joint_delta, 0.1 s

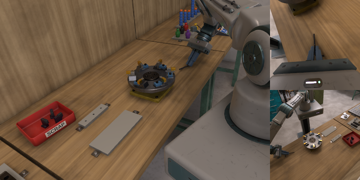R joints 35 81 -32 52 60 91 29, 529 -364 16, 9 64 -77, 98 -18 -3, 5. Torso joints 579. Base. Camera -51 444 525, 66 -51 -55, -66 -75 -10

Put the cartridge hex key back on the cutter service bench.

R503502502496502503499517
